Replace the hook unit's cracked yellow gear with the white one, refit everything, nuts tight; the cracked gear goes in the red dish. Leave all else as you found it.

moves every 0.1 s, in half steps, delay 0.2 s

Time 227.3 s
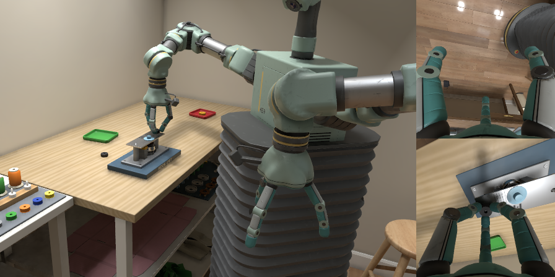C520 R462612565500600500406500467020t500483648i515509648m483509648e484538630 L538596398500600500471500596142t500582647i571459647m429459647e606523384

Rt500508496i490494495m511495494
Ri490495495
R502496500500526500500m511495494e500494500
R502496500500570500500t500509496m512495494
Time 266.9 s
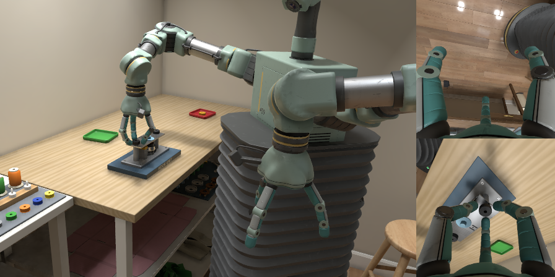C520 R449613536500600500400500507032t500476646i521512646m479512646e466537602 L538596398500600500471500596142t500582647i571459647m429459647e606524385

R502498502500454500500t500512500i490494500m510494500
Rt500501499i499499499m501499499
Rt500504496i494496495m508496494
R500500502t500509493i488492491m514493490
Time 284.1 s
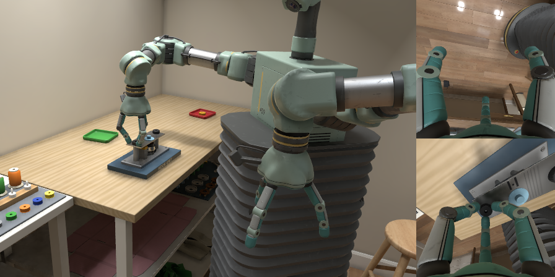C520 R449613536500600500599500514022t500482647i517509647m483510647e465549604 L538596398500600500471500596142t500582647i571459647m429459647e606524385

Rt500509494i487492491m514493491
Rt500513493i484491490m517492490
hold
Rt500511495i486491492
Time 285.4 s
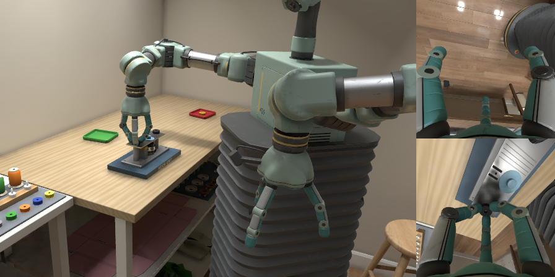C520 R449613536500600500589500454018t500484646i516507646m486510646e465553605 L538596398500600500471500596142t500582647i571459647m429459647e606524385

R502496502500554500500e499502496
R502496502500554500500
R502496502500554500500i482495491m512488492
R502496502500554500500
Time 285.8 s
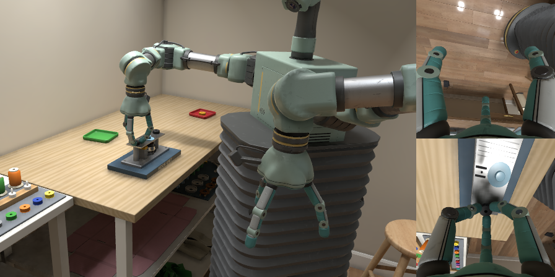C520 R449613536500600500570500429018t500483646i516507646m486511646e465554605 L538596398500600500471500596142t500582647i571459647m429459647e606524385

R502496502500554500500m511487492
R502496502500546502500
Ri482496491m510485492
hold
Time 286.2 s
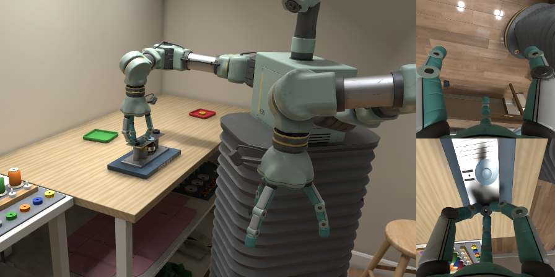C520 R449613536500600500545500411018t500483646i517507646m487511646e465555604 L538596398500600500471500596142t500582647i571459647m429459647e606524385

Rt500506497i490495495m509497496
Ri489495495m511498495
Rt500505497i488494494m512497494
hold
R502500502t500501499i493497496m507499497
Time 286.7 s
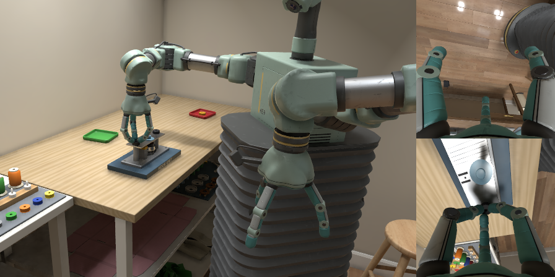C520 R449612536499600500537500407011t500488644i513506645m487504644e465556604 L538596398500600500471500596142t500582647i571459647m429459647e606524385

R502494502t500493502i502502500m498505501
R502476502t500487503i508506502m492509502
R502456502t500490503i507506502m493508502
R502438502t500486502i513508502m487508502
R499430508t500482500i516510501m484509501
R486440528t500476500i521512500m479512500
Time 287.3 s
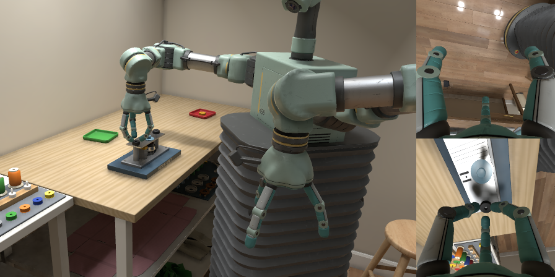C520 R449609536500600500537500407026t500478646i518510646m482511646e465554604 L538596398500600500471500596142t500582647i571459647m429459647e606524385

R470454552t500477500i520512500m479512500
R453470584i514508500
R442480605
R434486618
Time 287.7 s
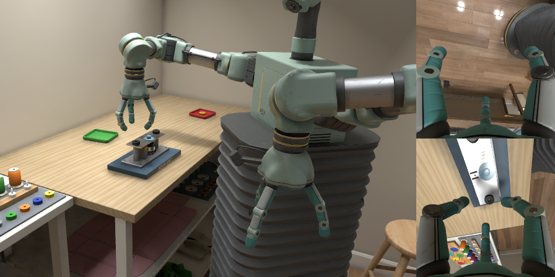C520 R447599539499600500537500407073t500454647i538522647m462522647e466548607 L538596398500600500471500596142t500582647i571459647m429459647e606524385

R432490619500500500500
R432492617
R435496614
R443496601
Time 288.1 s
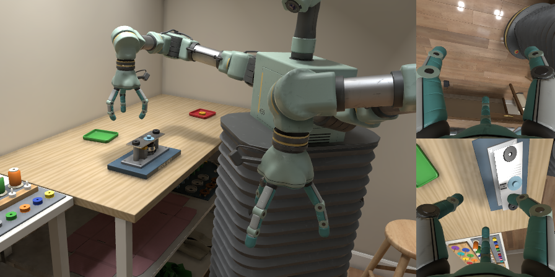C520 R436597557500600500537500407089t500447647i545526647m454527647e472546617 L538596398500600500471500596142t500582647i571459647m429459647e606524385

R456498582
R472498551
hold
hold
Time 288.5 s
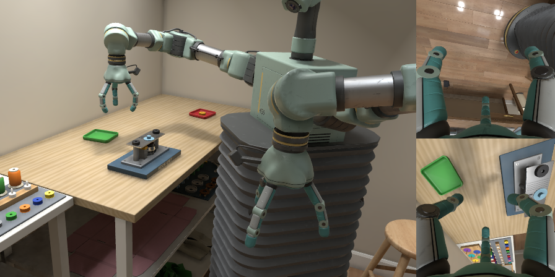C520 R426596574500600499537499407089t500447647i545526647m454527647e476545623 L538596398500600500471500596142t500582647i571459647m429459647e606524385

R502496500
hold
hold
hold
hold
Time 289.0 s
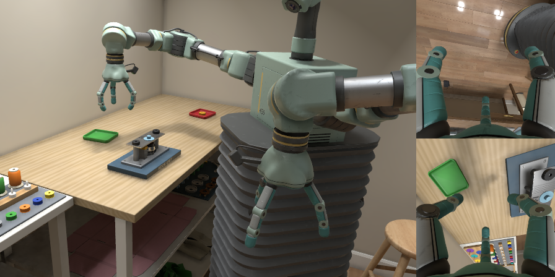C520 R424596577500600500537500407089t500447647i545526647m454527647e477545624 L538596398500600500471500596142t500582647i571459647m429459647e606524385

R502500500
hold
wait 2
R502498500
hold
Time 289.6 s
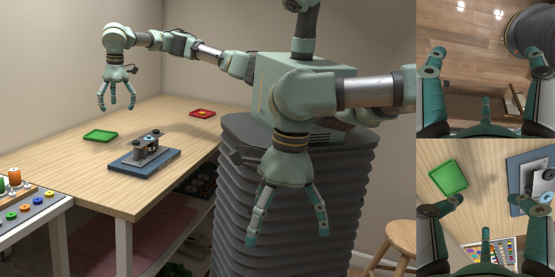C520 R424597577500600500537500407089t500447647i545526647m454527647e477545624 L538596398500600500471500596142t500582647i571459647m429459647e606524385

hold
hold
hold
hold
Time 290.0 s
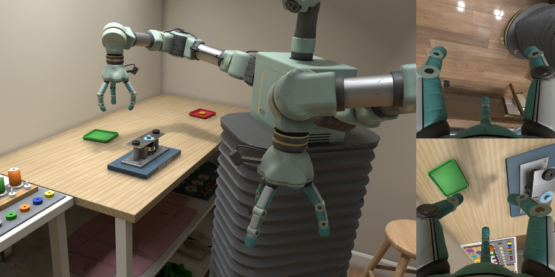C520 R424597577500600500537500407089t500447647i545526647m454527647e477545624 L538596398500600500471500596142t500582647i571459647m429459647e606524385

hold
hold
hold
hold
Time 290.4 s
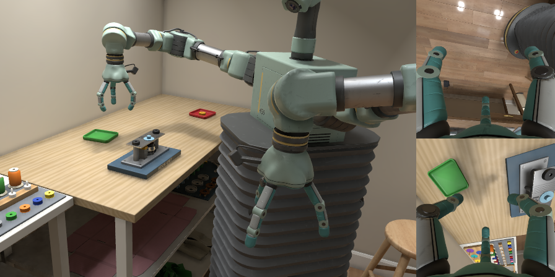C520 R424597577500600500537500407089t500447647i545526647m454527647e477545624 L538596398500600500471500596142t500582647i571459647m429459647e606524385

done
